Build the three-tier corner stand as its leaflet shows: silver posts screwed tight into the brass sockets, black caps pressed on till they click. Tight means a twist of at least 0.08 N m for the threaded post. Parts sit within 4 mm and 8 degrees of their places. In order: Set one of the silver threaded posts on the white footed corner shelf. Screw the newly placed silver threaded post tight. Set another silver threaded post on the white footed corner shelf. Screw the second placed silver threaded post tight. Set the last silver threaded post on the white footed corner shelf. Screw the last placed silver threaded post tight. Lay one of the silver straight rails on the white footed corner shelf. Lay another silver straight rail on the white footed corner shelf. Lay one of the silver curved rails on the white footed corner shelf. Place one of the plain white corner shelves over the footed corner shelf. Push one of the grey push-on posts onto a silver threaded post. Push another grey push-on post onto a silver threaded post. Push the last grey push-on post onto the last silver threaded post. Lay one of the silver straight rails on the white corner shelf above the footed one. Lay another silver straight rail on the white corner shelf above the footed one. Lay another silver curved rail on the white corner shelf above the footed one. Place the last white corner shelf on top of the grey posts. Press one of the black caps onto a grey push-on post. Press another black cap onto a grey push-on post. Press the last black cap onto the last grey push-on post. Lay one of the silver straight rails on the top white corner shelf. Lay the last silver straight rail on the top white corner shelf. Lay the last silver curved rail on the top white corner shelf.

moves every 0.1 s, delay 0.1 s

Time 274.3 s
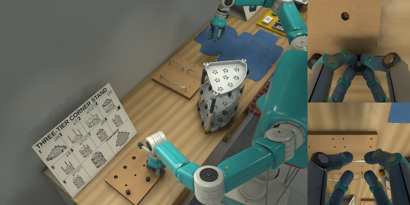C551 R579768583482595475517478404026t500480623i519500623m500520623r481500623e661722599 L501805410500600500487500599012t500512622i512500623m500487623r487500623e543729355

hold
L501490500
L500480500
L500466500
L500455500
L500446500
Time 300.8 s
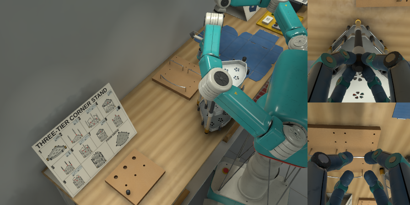C551 R574767580483595475521478405026t500480623i519500623m500520623r481500623e656722600 L559737507500600500487500599016t500514622i514500623m500485622r485500623e553700436

Lt500508500i509500500m500492500r493500500
Lt500505501i507500501m500494501
Lr497500501
Lt500501501
hold
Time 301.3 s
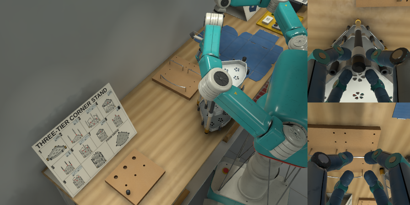C551 R574767580483595475521478405026t500480623i519500623m500520623r481500623e656722600 L559738507500600500487500599031t500522622i522500623m500478623r478500623e553700436

hold
L501494499
L500488499
L498482496
L494477490
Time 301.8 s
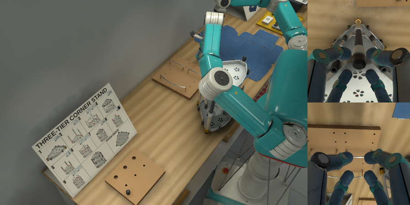C551 R574767580483595475521478405026t500480623i519500623m500520623r481500623e656722600 L559736507500600500487500599032t500523623i523500623m500478623r477500623e554699436

L486485479
L478503468
L471517459499500500500
L469521456
L469522455
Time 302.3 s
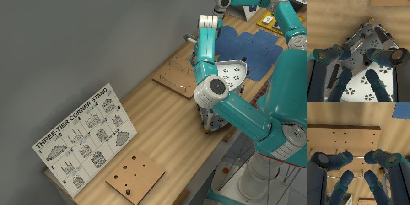C551 R574767580483595475521478405026t500480623i519500623m500520623r481500623e656722600 L549733493500600500487500599032t500523623i523500623m500478623r477500623e547699423

L469522455
L469522455500501500500
L469522455
L469522455e494512456
L469522455
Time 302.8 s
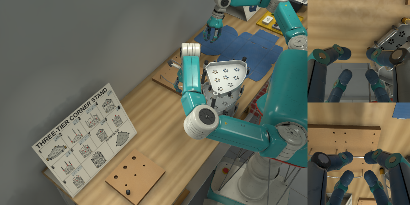C551 R574767580483595475521478405026t500480623i519500623m500520623r481500623e656722600 L532746469500600501487499599032t500523623i523500623m500478623r477500623e538708397

L469522455499500500500
L469522455
L469522455
L469522455
L469521455
